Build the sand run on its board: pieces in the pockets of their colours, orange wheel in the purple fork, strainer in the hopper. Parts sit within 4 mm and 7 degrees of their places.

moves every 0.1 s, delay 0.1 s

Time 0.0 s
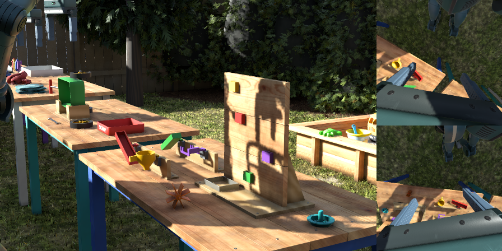C511 R400519709499600500426499568110e377500646 L357526771500600500426500568110e285494780

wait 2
R503500498501502500500
R507500494503505500500
R511500490504508501500
R515500486505511501500e499507487
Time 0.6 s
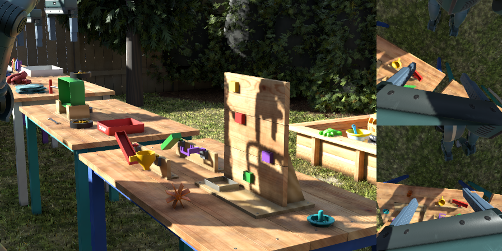C511 R401519707499600502429498570110e377501644 L357526771500600500426500568110e285494780

R519501482507515501500e498509483
R522503478509517502500e500513479
R526506474510519503500e502517478
R529509471510522504500e503520477
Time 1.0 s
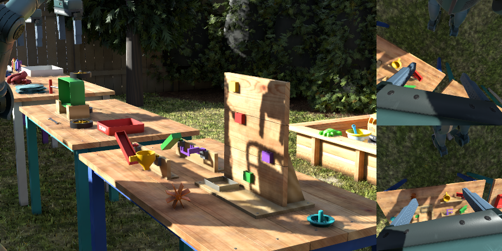C511 R409520700498599513445488583110e377505637 L357526771500600500426500568110e285494780

R531513470510524506500e504522476
R533518469511524507500e505525476
R534524468511525509500e506530476
R534530469511525511500e507533478
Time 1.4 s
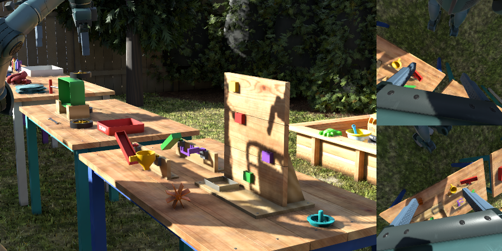C511 R423525686498595530479470593110e379515626 L357526771501600500426500568110e285494780

R534535473511525512500e509535481
R533541478509524513500e512536485
R532546484508523515500e514537489
R530550491507521516500e516537493
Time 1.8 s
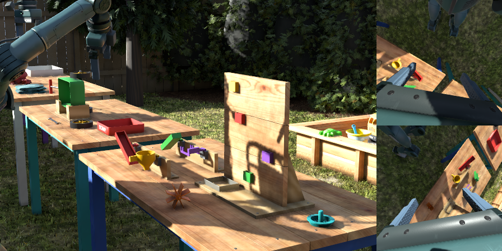C511 R438541674495588547522455587110e383531618 L357526771500600500426500568110e285494780

R527552499505519516500e517536497
R525553507503518517500e519535502
R522553514502516517500e520533506
R519551520500514516500e520528510
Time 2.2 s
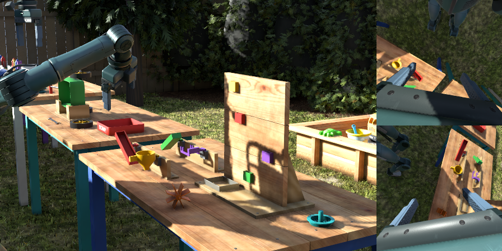C511 R450564673489582557557459571110e391547616 L357526771501600500426500568110e285494780

R516548525498512514500e521526513
R513544529497510513500e521523516
R511538532496509511500e520516518
R509535532494508510500
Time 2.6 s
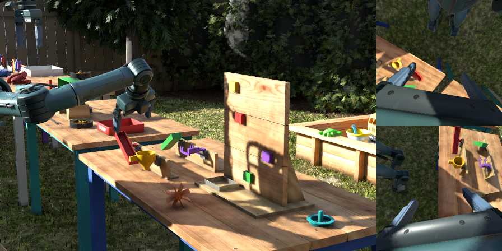C511 R458585683481579559577475558110e400559622 L357526771500600500426500568110e285494780

R507530531493507508500
R506525529493506506500e516509519
R504520527493505504500e513502518 Le499498501
R503517525494505503500e513500517
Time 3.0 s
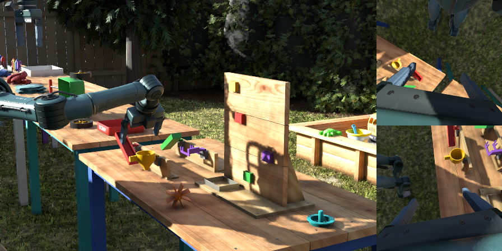C511 R461599697477582553586491551110e409564631 L357526771500600501427500568110e285494780

R504513524494505502500e511498517 Le500502500
R503511519494503501500e509498515
R503507513495503500500e508499512
R502507510496502500500e505498509
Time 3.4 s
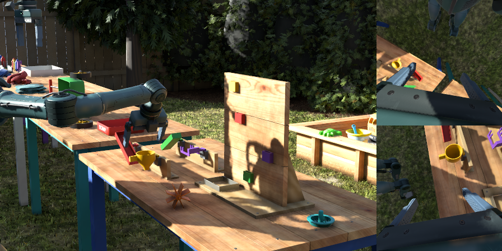C511 R462605707477585547589499546110e413563639 L357526771500600500426500568110e285494780

R501505507497501500500e503497506 Le500501499
R501502504
R501500502500501500500
hold
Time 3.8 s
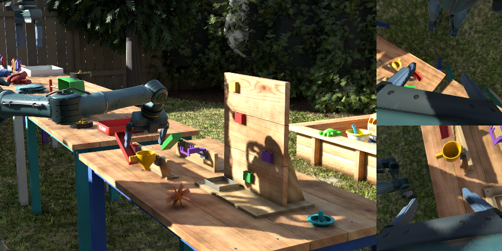C511 R463607710478587543590501544110e415563642 L357527771500600500426500568110e285494780

hold
hold
B502499503
B510497513
R500500501 B522494530
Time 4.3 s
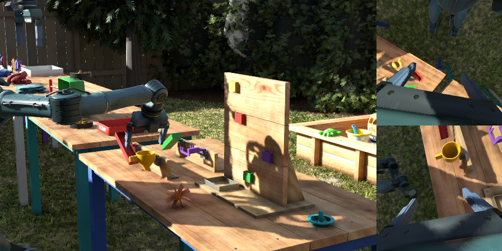C511 R463607711478587544590501544110e415563642 L357526771500600501426500568110e285494780

B534491546
B542489557
B547488563
B547488564
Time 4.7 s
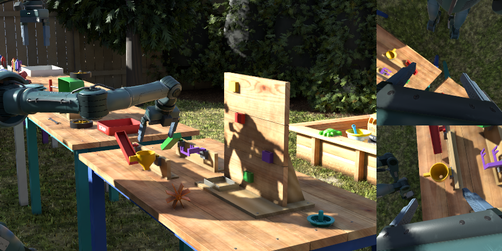C511 R473607740473587541584501555110e434563665 L360526786500600501418500558110e287494786

R500500500 B544489559
B536491549
B525493536
B513496519
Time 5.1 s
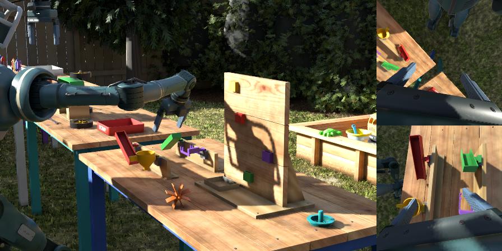C511 R480607783466587535573501569110e456563702 L361527808500600500409500542110e289494795

hold
hold
hold
hold
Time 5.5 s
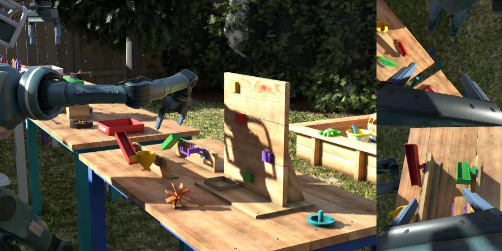C511 R481607790465587534570501571110e459563709 L360526811500600501408500539110e290494796

hold
hold
R500500501500500500460
R500499508497502498460
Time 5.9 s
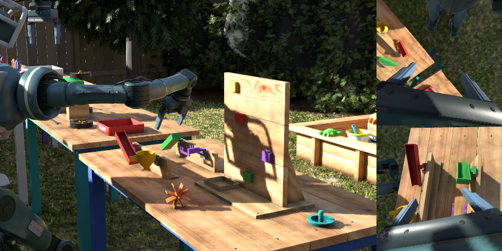C511 R481607790465587534570501571110e458563709 L360526811500600501408500539110e290494796

R499499516494504496460
R498500528491507493460
R497504538488509490460
R496511544486511487460
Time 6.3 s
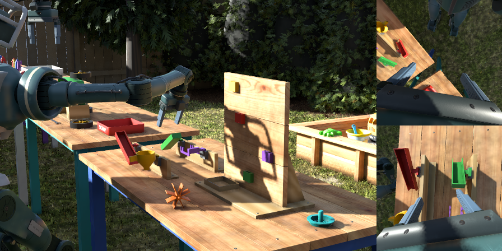C511 R480607799474593526576503565077e459562717 L360526811500600501408500539110e290494796

R495519545485513485460
R496523539487512486460
R498523529489510488468
R499519516493507491500
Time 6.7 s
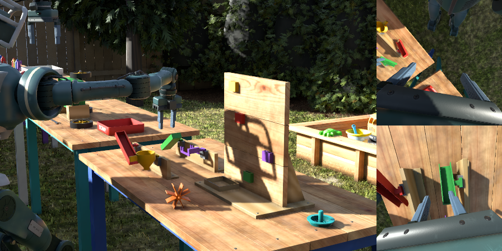C511 R478616817496600508586499551041e457560739 L360526812500600501408500539110e290494796

R499513508496504494500
R500507503
hold
R501500499500501500500
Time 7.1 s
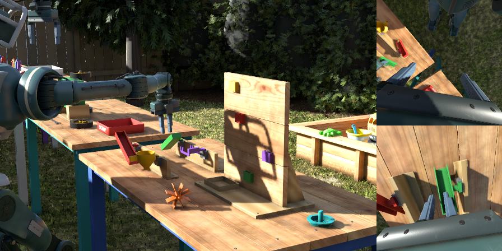C511 R478621821504600502589496546022e454561748 L360526812500600501408500539110e290494796

hold
R500500500500500500500
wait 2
R500506501499500500500
R500513501498501499500
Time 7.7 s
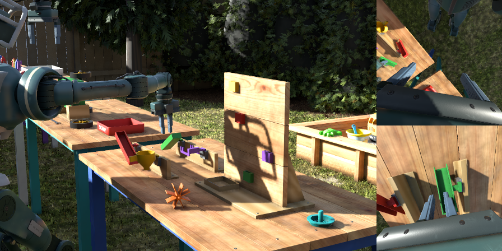C511 R478621821504600502589496546022e454562748 L360526812500600501408500539110e290494796

R501517501498501499500
R501517501
R500515501499500500500
R500512500
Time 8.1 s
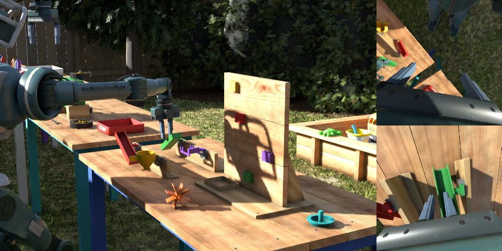C511 R478627821505600500589496545022e453564750 L360526812500600501408500539110e290494796

R501507500
hold
hold
R499500500500500500478
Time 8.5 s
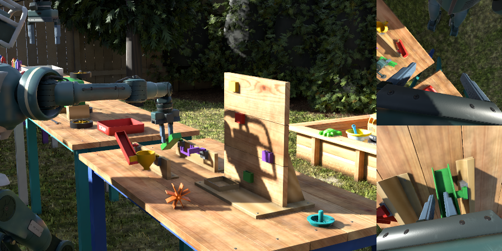C511 R479631821505600499589496545022e453566751 L360526812500600501408500539110e290494796

hold
hold
hold
hold
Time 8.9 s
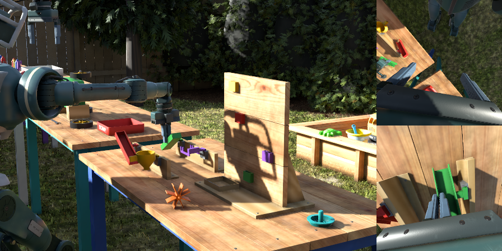C511 R478631821505600499589496545003e453566751 L360526812500600501408500539110e290494796

hold
R501500500
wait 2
R501495500
R501489500
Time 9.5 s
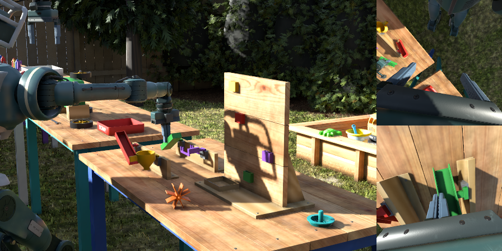C511 R478630821504600499589497545002e453566751 L360526812500600501408500539110e290494796

R500483501
R500480500
R497479496e502487491
R493478490 Le500500500
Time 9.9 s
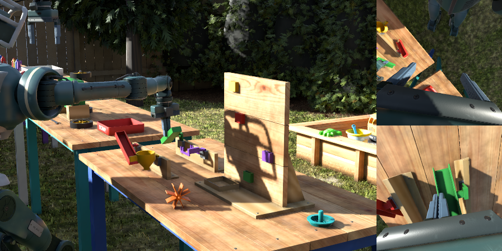C511 R478623821505600499589496545002e453563750 L360526812500600501408500539110e290494796

R486473481500500501500
R480469472501500502500
R476466465
R475465463500500502500
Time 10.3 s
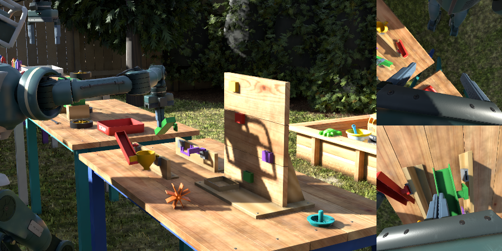C511 R471610811504600500589496545002e457557739 L360526812500600501408500539110e290494796

R476469466
R480475472499500502500
R486482480500500502500
R492489488
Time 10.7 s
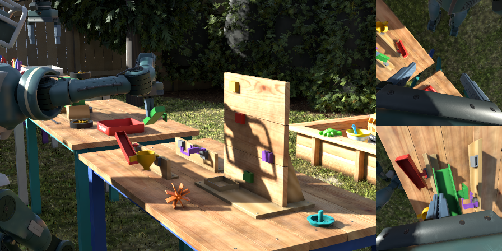C511 R462598798502600501589498545002e459554724 L360526812500600501408500539110e290494796

R496495495
R499499499
hold
hold
B500499496
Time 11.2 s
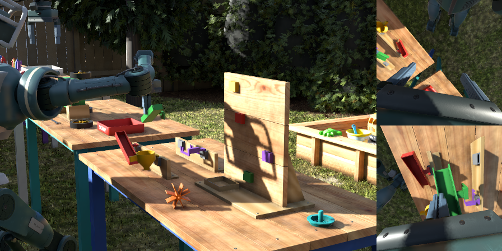C511 R460596796501600501589499545002e459554721 L360526812500600501408500539110e290494796

B500494486
B501488473
B502482459
B503476447
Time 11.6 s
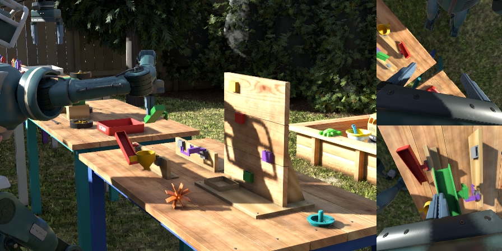C511 R465596789501600501591499541002e461554715 L366526809501600500410500543110e295494797

B503472437
B503470431
B503469428
B503469429
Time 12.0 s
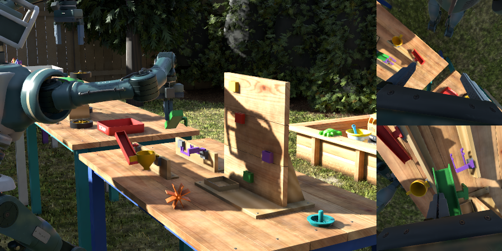C511 R485596758501600501597499524002e466554686 L391526796500600500419500559110e319494797

B502470432
B502473438
B502477448
B502482459
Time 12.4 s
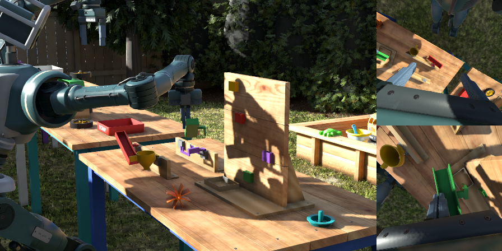C511 R499596719501600501600499503002e466554653 L416526776500600501433500574110e345494792

B502488472
B501494487
R499499501499500500500
hold
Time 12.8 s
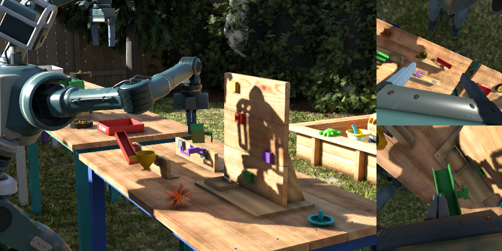C511 R503596702501600501600499494002e464554638 L425526766500600501440500580110e356494788

hold
hold
R505505497501497500500
R511511493501493501500
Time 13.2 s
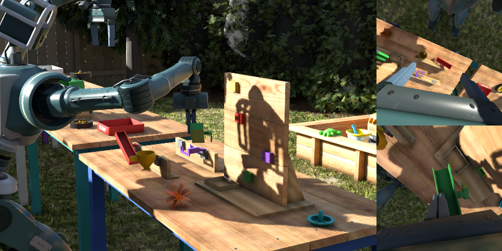C511 R503596702501600500600499494002e465554639 L425526766500600500440500580110e356494788

R518518487502488501500
R524524483504483501500
R529530480505480502500
R532532479505478501500
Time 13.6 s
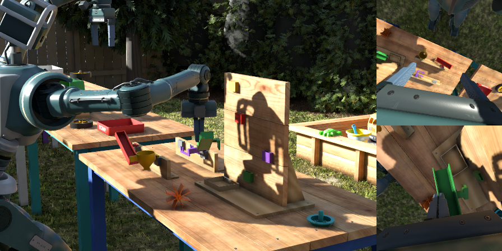C511 R510603697499600504599501512002e464557637 L425526766501600500440500580110e356494788

R529529481505480500500
R524523484504483500500
R516515489503488500500
R510509494502493499500
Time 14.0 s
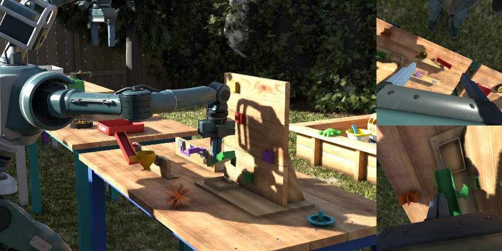C511 R523616688495599510592500540002e465561638 L425526766501600500440500580110e356494788

R504504497
hold
R500500500
hold
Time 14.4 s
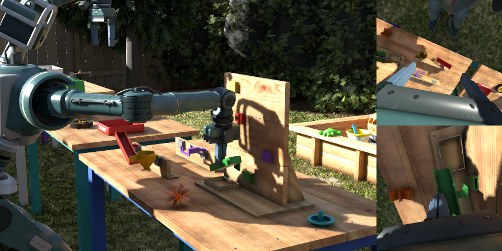C511 R525619687496599512589499545002e465562639 L425526766501600500440500580110e356494788

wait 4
R500499501
hold
hold
R500500500
hold
R501500501
R505500504499500500500
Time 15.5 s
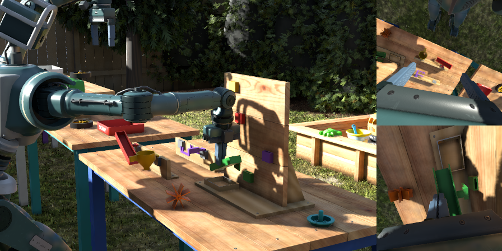C511 R525618687496599512589499545002e465562639 L425526766501600500440500580110e356494788

R510500508498500500500
R511500510498501499500
R510501509498501499500
R509501507
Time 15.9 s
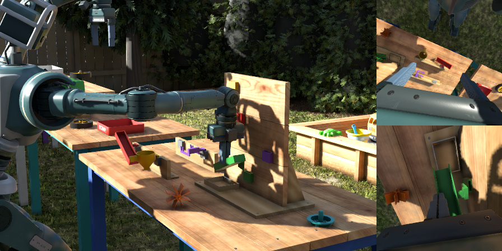C511 R529618690496599509590499545002e468561644 L425526766501600500440500580110e356494788

R508502505
R506504503500501499500
R505506502
R503506501
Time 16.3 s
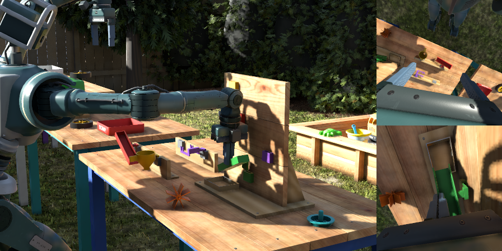C511 R532620692497600508590499544002e470562649 L425526766501600500440500580110e356494788

R502505501
R501503500
hold
hold
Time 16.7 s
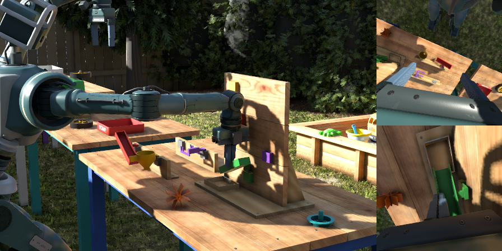C511 R533622692497600509590499544002e470563650 L425526766501600500440500580110e356494788

R500502499
R500503500
R500503500499500501500
hold
hold
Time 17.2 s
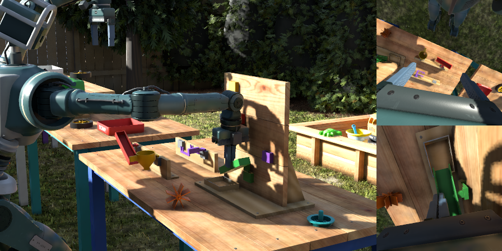C511 R533622692497600508590499544002e470563650 L425526766501600500440500580110e356494788

hold
R501502500
R502501501
R503501501
R503501501
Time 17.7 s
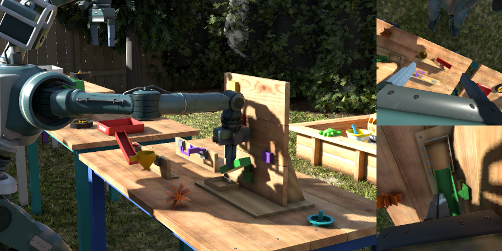C511 R534622693497600508590499544002e470563651 L425526766501600500440500580110e356494788

R502501501
R502501501
hold
R501501499499500499500
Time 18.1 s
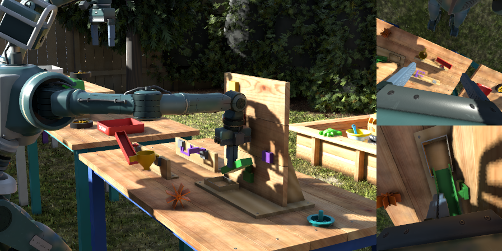C511 R535622693496600508590500544002e471563653 L425526766501600500440500580110e356494788

R501502498498500498500
R501503498497500498500
R501504499496500498500
R500504501496500498500
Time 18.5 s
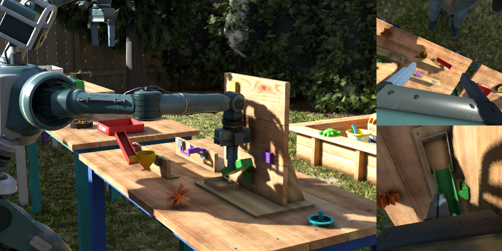C511 R535623692498600504590500544002e471563652 L425526766501600500440500580110e356494788

R500504501496500498500
R500505501496500498500
R499505501497500498500
R499505501
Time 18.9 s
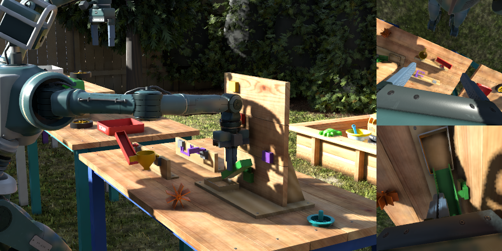C511 R535625693501600498590500544002e471563653 L425526766501600500440500580110e356494788

R500505501
R500505500e501498502 Le499500500
R500505500
R500504501
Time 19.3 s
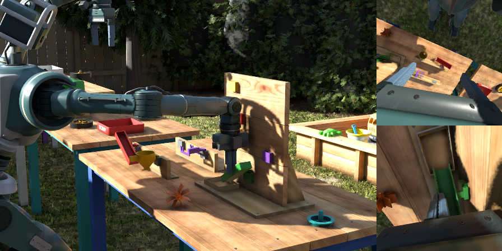C511 R535628693502600497590499544002e471563653 L425526766501600500440500580110e356494788

R500505501
R500503500499500500500
R500502500
hold
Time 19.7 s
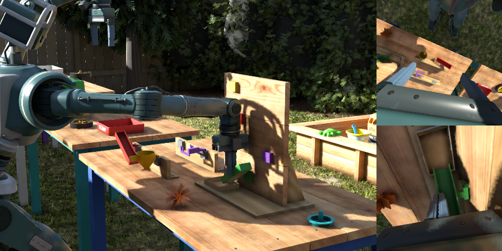C511 R535629693502600497590499544002e471563654 L425526766501600500440500580110e356494788

hold
R500500500500500500500
hold
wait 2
R500501500500500500514
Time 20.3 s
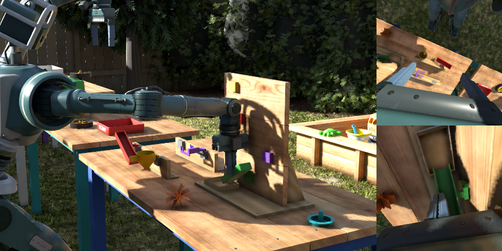C511 R535629693502600497590499544002e471563653 L425526766501600500440500580110e356494788

hold
R500500500
hold
hold
hold
